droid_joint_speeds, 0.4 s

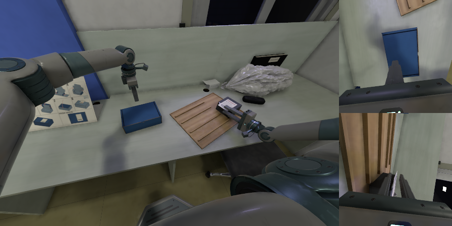R joints 36 95 -92 111 93 46 -105, 509 -569 84, 98 15 -16, 16 2 99, 29. L joints 99 4 -103 63 102 -82 -32, 717 -26 165, 3 0 -100, -100 -2 -3, 0. Torso joints 635. Base. Head -20 46. Camera 130 -31 611, 65 -24 -72, -34 -94 0

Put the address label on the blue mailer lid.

[0.00, 0.00, 0.00, 0.00, 0.00, -0.01, -0.01, 0.77, 0.00, 0.00, 0.00, 0.00, 0.00, 0.00, 0.00, 1.00, 0.000, 0.000, 0.000, 0.000, 0.00, 0.00]
